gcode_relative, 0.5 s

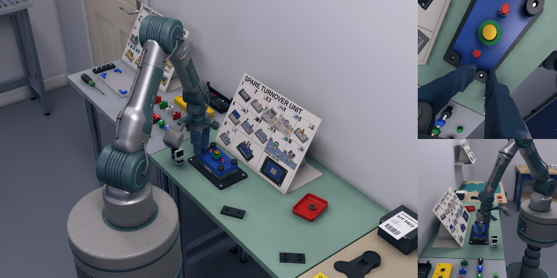R 480 138 926, -1 -1 -100, -99 -11 1, 23. Base. Camera -745 -1081 2218, 59 56 -58, 68 -74 -2

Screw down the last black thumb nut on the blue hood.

G91 G1 X6.1 Y10.3 Z-0.3 A-0.3 B-0.2 C-64.3 S0.0
